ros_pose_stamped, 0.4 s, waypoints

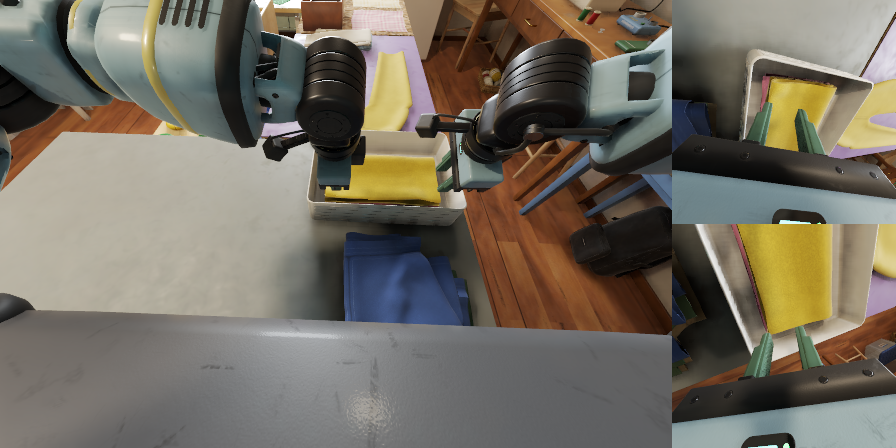R 506 -195 107, 34 0 -94, 94 1 34, 32. L 504 12 105, 33 -1 -94, 94 1 33, 32. Base. Camera 201 3 432, 51 2 -86, 4 -100 0
right_pose: {position: {x: 0.5059, y: -0.1948, z: 0.1067}, orientation: {x: 0.692, y: 0.700, z: 0.121, w: 0.126}}
right_gripper: {position: 0.0318}
left_pose: {position: {x: 0.5038, y: 0.0124, z: 0.1045}, orientation: {x: 0.695, y: 0.698, z: 0.115, w: 0.125}}
left_gripper: {position: 0.0322}
base: {forward: 0.0000, left: 0.0000, turn_left: 0.000}

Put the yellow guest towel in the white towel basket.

right_pose: {position: {x: 0.5000, y: -0.1982, z: 0.1289}, orientation: {x: 0.696, y: 0.703, z: 0.102, w: 0.102}}
right_gripper: {position: 0.0718}
left_pose: {position: {x: 0.4982, y: 0.0180, z: 0.1266}, orientation: {x: 0.698, y: 0.702, z: 0.093, w: 0.104}}
left_gripper: {position: 0.0722}
base: {forward: 0.0001, left: 0.0000, turn_left: 0.000}
